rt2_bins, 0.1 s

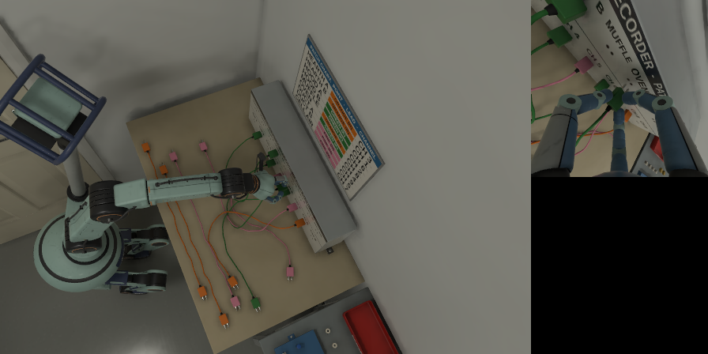R 672 114 165, 67 20 -72, 61 -70 37, 21, tips 0 -20 146, 11 7 143, -20 11 147. Base. Camera 496 -347 1478, 9 35 -93, 100 -4 8

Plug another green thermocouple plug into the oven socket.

0 129 129 128 126 129 129 245 127 127 129 128 128 128 128 128 128 128 128 128
